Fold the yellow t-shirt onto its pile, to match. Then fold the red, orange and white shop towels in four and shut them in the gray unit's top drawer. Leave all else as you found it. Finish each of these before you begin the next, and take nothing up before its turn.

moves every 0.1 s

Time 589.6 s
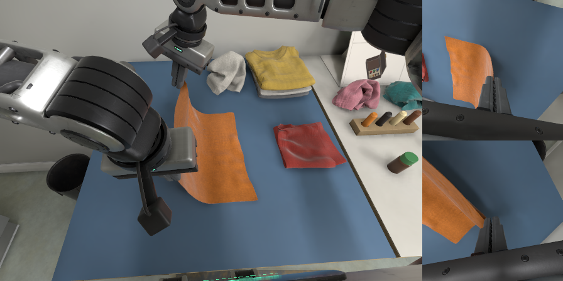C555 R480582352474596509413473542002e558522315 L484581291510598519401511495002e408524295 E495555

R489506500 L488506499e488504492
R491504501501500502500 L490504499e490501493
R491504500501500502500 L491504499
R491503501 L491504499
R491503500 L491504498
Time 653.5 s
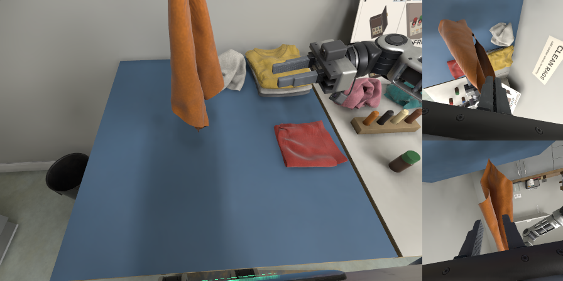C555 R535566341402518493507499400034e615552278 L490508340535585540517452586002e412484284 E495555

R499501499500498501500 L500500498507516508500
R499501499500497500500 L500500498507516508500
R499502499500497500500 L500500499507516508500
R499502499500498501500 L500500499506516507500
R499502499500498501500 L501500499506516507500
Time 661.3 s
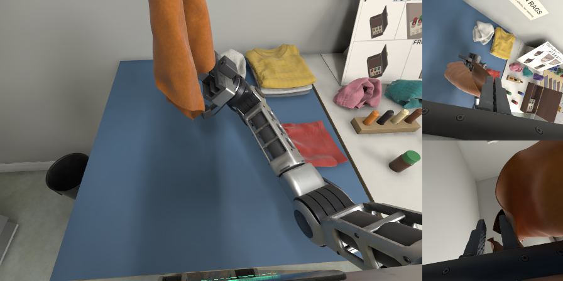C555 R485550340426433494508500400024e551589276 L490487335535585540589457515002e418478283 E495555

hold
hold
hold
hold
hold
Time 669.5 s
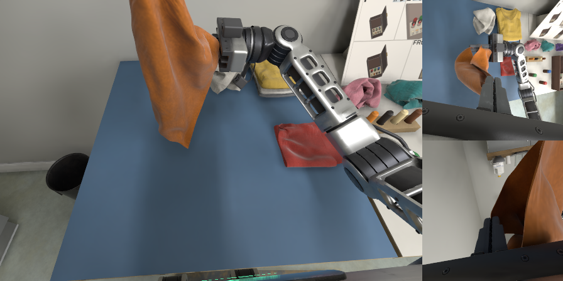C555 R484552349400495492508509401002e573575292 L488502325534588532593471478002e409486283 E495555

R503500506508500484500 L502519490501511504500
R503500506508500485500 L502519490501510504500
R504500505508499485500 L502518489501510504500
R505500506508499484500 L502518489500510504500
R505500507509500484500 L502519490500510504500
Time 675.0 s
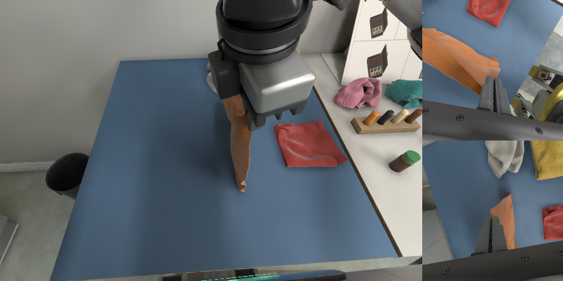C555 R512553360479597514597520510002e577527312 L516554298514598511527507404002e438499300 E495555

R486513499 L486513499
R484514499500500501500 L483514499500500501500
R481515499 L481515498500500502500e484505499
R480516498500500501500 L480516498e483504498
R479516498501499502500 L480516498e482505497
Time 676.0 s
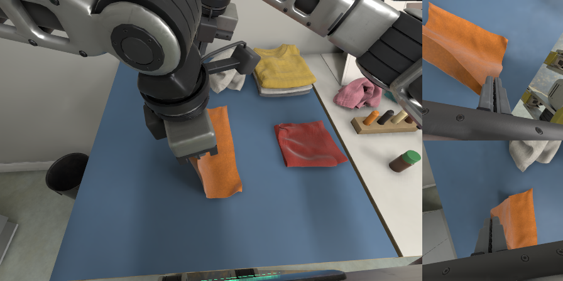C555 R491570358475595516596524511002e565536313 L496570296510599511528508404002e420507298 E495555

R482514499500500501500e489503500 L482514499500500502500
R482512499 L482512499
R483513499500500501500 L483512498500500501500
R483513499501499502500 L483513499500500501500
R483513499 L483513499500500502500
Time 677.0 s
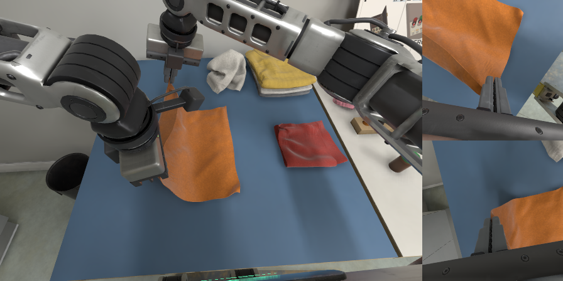C555 R474582357471594517595528512002e553541313 L479582295506599511527509404002e405514292 E495555

R490504499501500501500 L490504500500500501500
R490504499 L490504500500500501500
R491504499 L491504499500500501500
R494502500 L494503499
hold
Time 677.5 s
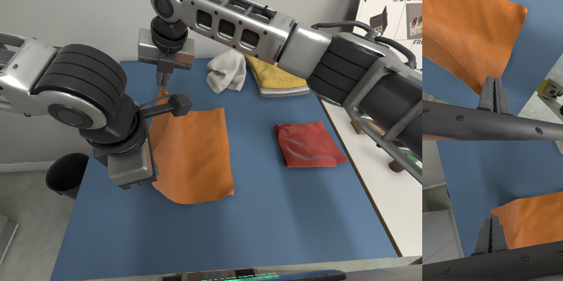C555 R470584357470594518595528512002e549542312 L475584295504599511527509404002e402515290 E495555

hold
hold
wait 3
R509504502499499501500 L509503500500500502500
R518507503498499501500 L517507501500500503500
R523509504498500501500 L522509501500500504500e530500519
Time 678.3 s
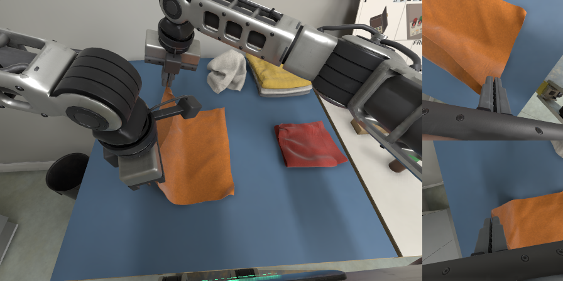C555 R474585358469594516595529513002e553543312 L478586295502599511527510404002e407515293 E495555

R521509503498500501500 L521509501500499503500e530501517
R518511502498500501500 L518510501500498504500e529503515
R516512502498499502500 L516513501500498504500e528505513
R516515501 L515514500500498505500
R516513502499500502500 L514513501500497505500
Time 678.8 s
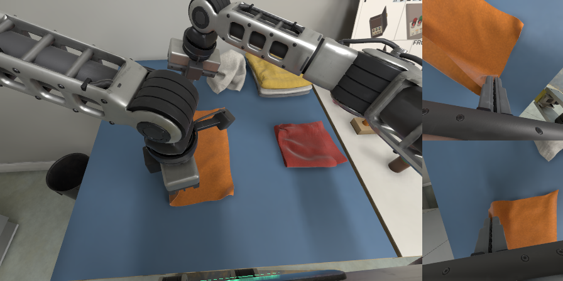C555 R484591359467593513594532512002e561547311 L487592295494599511529512405002e422518301 E495555

R515515501 L514514500500497505500
R515514502499500502500 L515514501500497504500
R515514502498499502500 L515513501500497504500
R515513502 L515513501500498505500
R515514502499500502500 L514514501500497506500
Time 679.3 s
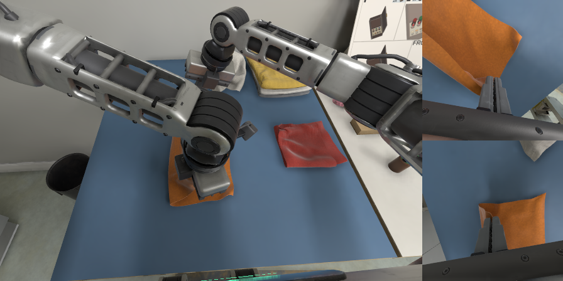C555 R492599360464593511593535512002e568552308 L495599296484598510533514407002e437522304 E495555

R515515501498500502500 L514515500500496506500
R516515501498500502500 L515515500500496506500
R515515501498500502500 L515515501501497506500
R516515501499500502500 L515515501501497507500
R515515501499500502500 L515514500501496507500
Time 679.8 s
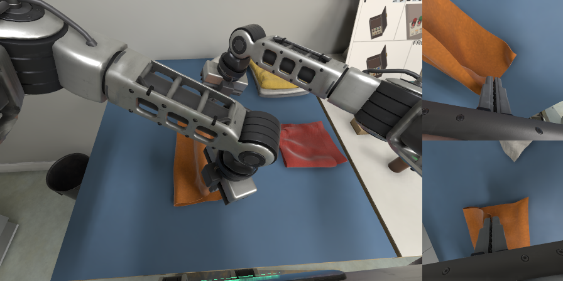C555 R500607360460591508591539511002e573556305 L503608296472596509537519409002e453529305 E495555

R514513501499500502500 L513512500500497506500
R512511501498499502500 L511511501500497505500
R511510501498499503500 L510510501501497504500
R511509501 L510509501501498504500
R507506501 L506506501
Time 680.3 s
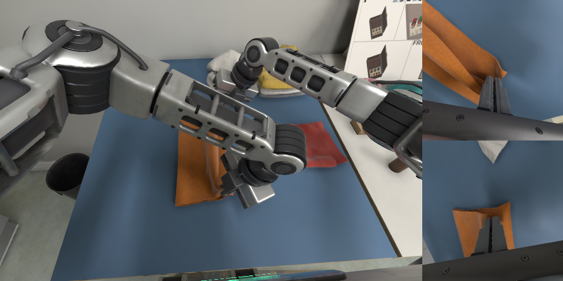C555 R507613361456590505590543511002e577559303 L509613297463592507540523412002e464534302 E495555

L502502500500499501500
hold
hold
hold
hold
R502500500 L503501500501501500500
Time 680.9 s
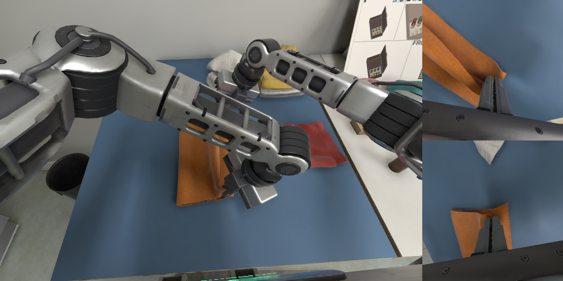C555 R507614361456590505590543511002e577559303 L510614297462592507541524412002e465535302 E495555

R504501501 L507501499501503499500
R506501501 L508502498501503499500
R506501501 L508502498500503499500e504506498
R505501501 L508502498500503499500e503508498
R505502502 L508501499501503499500e502508498
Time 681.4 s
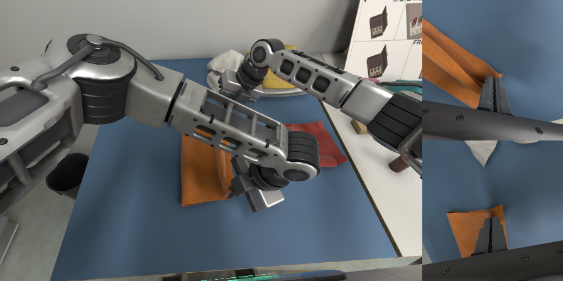C555 R510614361456590505590543511002e579559302 L514614296464593510536524410002e468536301 E495555

L505500499501502499500
hold
hold
hold
R501499500500500501507 L500500499500500500510
R502499500500500501514 L501499499500500500514
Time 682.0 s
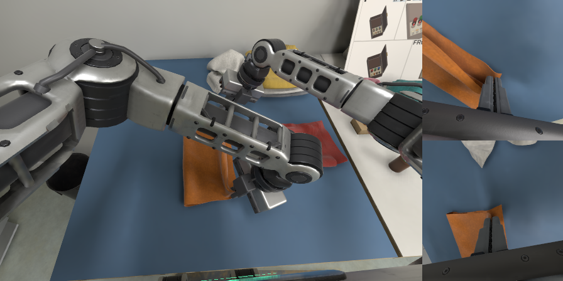C555 R511614362456590505589544511004e579559302 L515614296465593511535524410007e468537300 E495555

R503499500 L501499498
R503499500500500500503 L502499499500500500503
R506498500 L504498499500500499500
R508497501500500500503 L506496499500500498503
R509496501 L507495499500500498500
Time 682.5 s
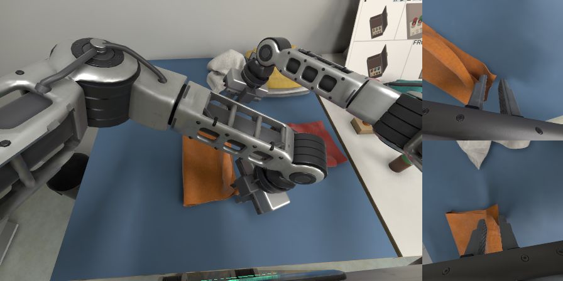C555 R513613362455589505589544511022e581558302 L517613295466593511535524409022e469537300 E495555

R509495500500500499500 L507494500500500497500
R511491499500501498500 L508490500501498494500
R513486499500501496504e511489501 L510486501502496492504
R514484499500500495500 L511485501503495490500
R515484498500500495506 L509485501502494490500
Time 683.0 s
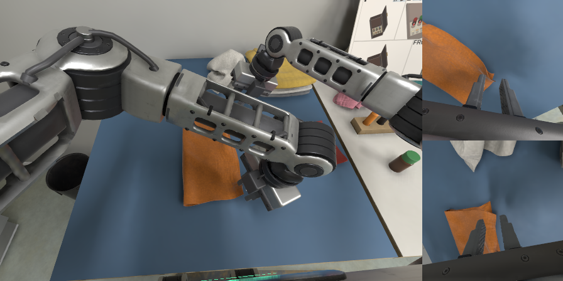C555 R519607362460591505591539510026e586554302 L522608295477596512542521412026e466535302 E495555

R516486494500501495500 L501484501502491491500
R518488490500501495506 L493484502502488492503
R518489488499501495500 L489485502501487492500
R518489488499502495506 L489485502501487493500
R518489488499502495500 L489485502501487493500
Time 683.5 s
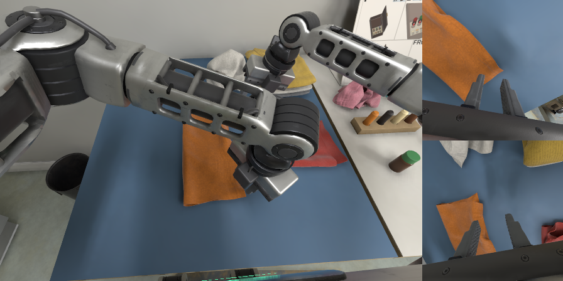C555 R529600357469595506595531508044e594550299 L519599296489599512562516423029e455531304 E495555

R519489488499501495506 L488485502501487493503
R519489488499501495500 L488485502501487493500
R517490489499501495500 L489486502501488493500
R510494493 L494491501500492496500
L498497501
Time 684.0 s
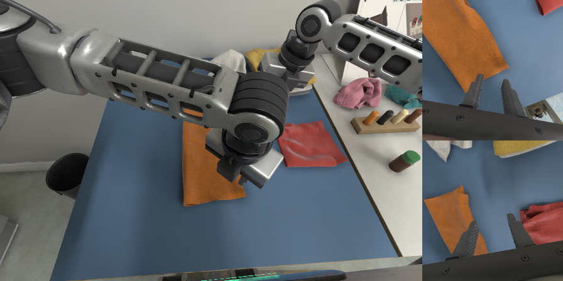C555 R537595351477597505597523505050e600547296 L513592297499599512578508439032e444529305 E495555

R500500500 L500500500500500500500
R500500501500501499500 L500500500
R500500500
R500500500500500500500
hold
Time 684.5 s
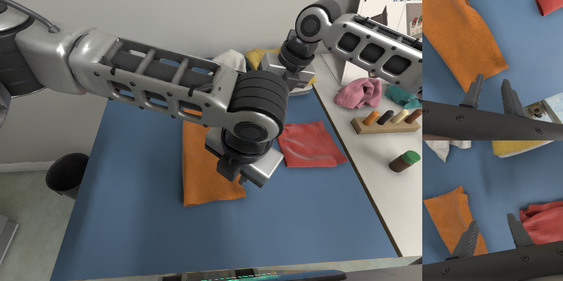C555 R537595351477597505597522505050e600547296 L513592297499599512579508439032e444529305 E495555

hold
R509503495498506498508 L494501499500493498500
R519505489497513496517 L489501499499487497500
R524506486497516496500 L486501499499484496500
R524506486496515496508 L486501499499484496500
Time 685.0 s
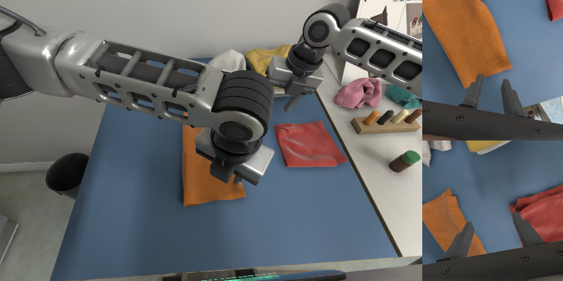C555 R544597347482598505598519490067e604547293 L510592297501599511587505451032e439530304 E495555

R523506486496515496500 L486502499499485496500
R523506486496516495509 L486502499499485496500
R524506486496516495500 L486501498499484496500
R523506487496515496508 L486501499499484496500
R522505487496515496500 L486501499499485496500
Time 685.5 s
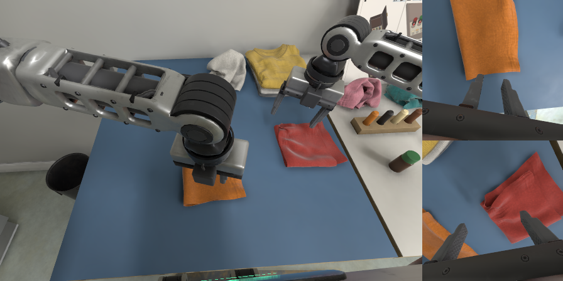C555 R556600340491600502592509461092e611546286 L502593296505599510598497478032e428533302 E495555

R522506487496515496504 L486501499499484496503
R518510489498514496500 L487502498499483496500
R513514492499513496504 L488503498498482496500
R510516494500512496500 L488503498497482496500
R509515495500510497500e503500496 L489503499497482496500
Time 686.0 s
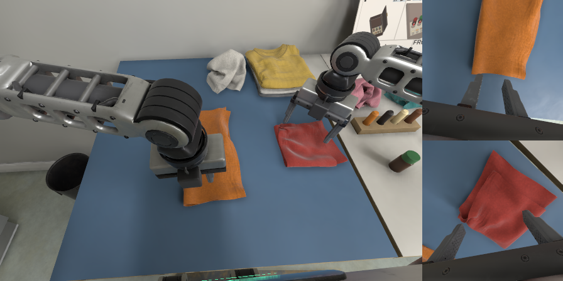C555 R565606335498600500579502439100e614546282 L495594295510599510599489510035e418536298 E495555

R506514496500506498500 L491503499497482496500
R503512499 L493504498497482496500
R500513500 L494504498498482497500
R499512500 L494504499498482497500e493502495
R500511500 L495504499498482497500e492503495
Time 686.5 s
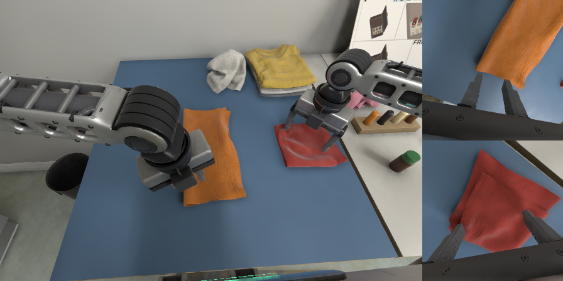C555 R566613334500600500576500435100e614547281 L491596294514599509589484543035e412540295 E495555

R500511500 L495504499498483497500
R500507500 L496502499498489498500
hold
L500500500
hold
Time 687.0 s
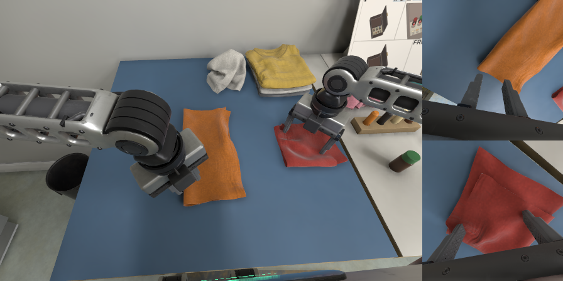C555 R566616334500600500576500435100e614548281 L490597294515598509580482557035e409541293 E495555

hold
R500501500
hold
hold
R500501500
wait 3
R500501500
hold
R500501500
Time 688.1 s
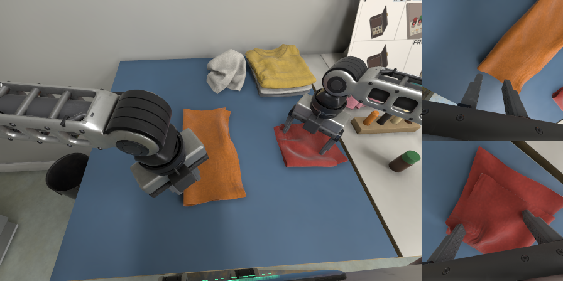C555 R566616334500600500576500435100e614549281 L490597294515598509580483557035e409541293 E495555

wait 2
R500501500
R500502500500502500500 L500500500500499500503
R500501500500508500500 L500501500499494499500
R500501499500515499500 L500503499498489498500
R500501498499519499500 L499503499498487498500
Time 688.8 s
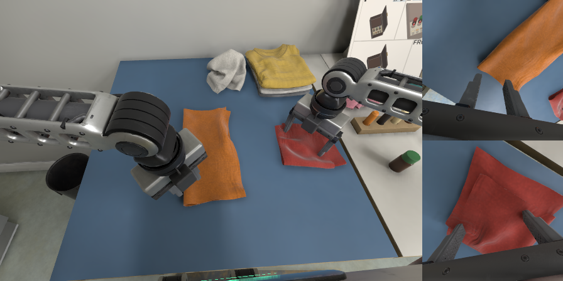C555 R566617334500600501565500424100e614549281 L490598294516598509573482566038e409542293 E495555

R499501498499520500500 L499503499498487498500
R500501499500520500500 L500503500498487498500
R500501499500519500500 L500503500498487498500
R500501499499519500500 L499503499497486498500
R500501499499520500500 L499503499497486498500
